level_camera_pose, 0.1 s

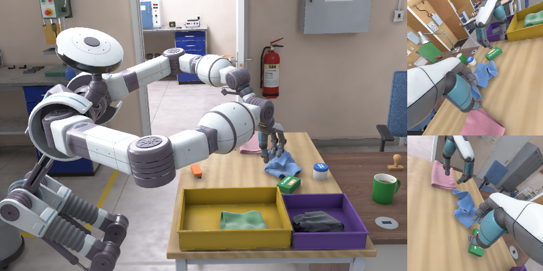R 234 632 1374, 4 100 3, 64 -5 77, 43, tips 21 27 153, 29 90 155, 6 89 155. L 217 632 1614, 4 100 -4, -73 6 68, 42, tips 22 -27 153, 30 -89 155, 6 -90 155. Base. Camera 757, -1 37 93, 100 3 0
R559658594504600503564495577043t500500500i500500500m500500500 L554658654504600496427506568042t500500500i500500500m500500500 B500500500

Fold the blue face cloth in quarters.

L555659652504600496427506568042m500499499
